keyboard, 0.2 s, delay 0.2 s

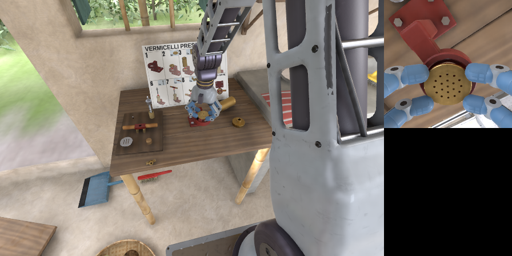R 45 470 523, 0 100 2, 94 0 -34, 34, tips 18 -25 130, 18 25 130, -18 23 130, -18 -23 130. Camera 568, 0 72 70, 100 0 0

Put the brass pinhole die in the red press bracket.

> f4 x15
